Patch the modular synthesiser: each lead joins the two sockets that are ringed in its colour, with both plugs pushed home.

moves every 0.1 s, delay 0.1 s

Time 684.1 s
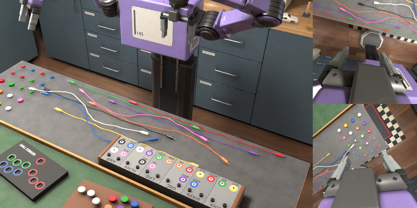C538 R357681612465590474440500580094e395657700 L517663546500600500411500546094e593638543

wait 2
L498502498
L496503496502501498500
L492506492506504496500
L488510487510506492500e486488499
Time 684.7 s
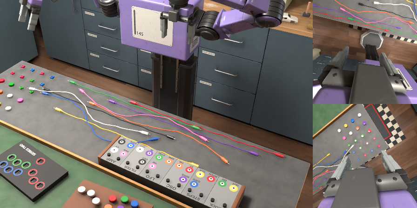C538 R357681611465590474440500580094e395657699 L516663546500600500411500546094e593638543

L483515481515509489500e477484496
L478521474518511487500e467480494
L475528468521512485500e457480491
L473537462523512485500e448482489
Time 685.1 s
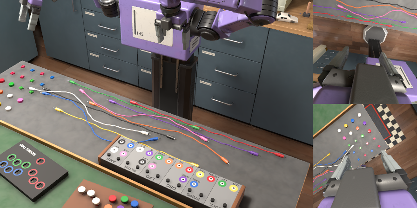C538 R357681611465590474440500580094e395657699 L512667541511598514416502554094e585634540

L473545457524512484500e440486488
L475552452523511485500e434492489
L478556449521511486500e429497492
L482557448518511487500e427503496
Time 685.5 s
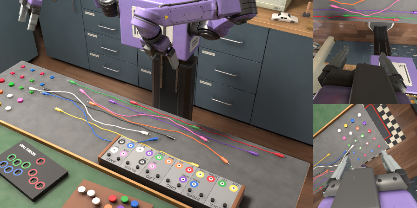C538 R357681611465590474440500580094e395657699 L504679529531588536424500565094e564630534

L485555448514512489500e426509500
L486549449509514491500e429514505
L485542451505516493500e433518509
L482532454502518495500e439519514
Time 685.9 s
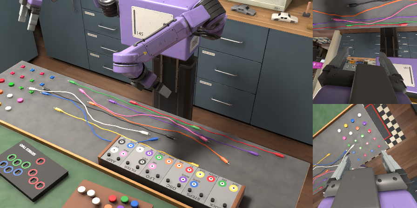C538 R357681611465590474440500580094e395657699 L499696513547575546433497574094e536634532

L478524460500520496500e446519517
L474516467499521497500e455517519
L472510474499520498500e462514519
L473506480499518498500e470509519
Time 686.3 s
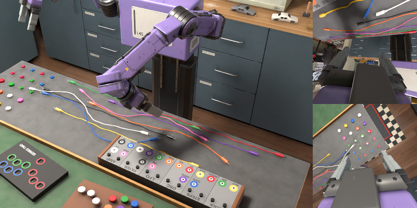C538 R357681611465590474440500580094e395657699 L494705501559572536449498586094e515646535

L476503485499515499500e478502517
L480502489499511499500
hold
L491500493500503500500
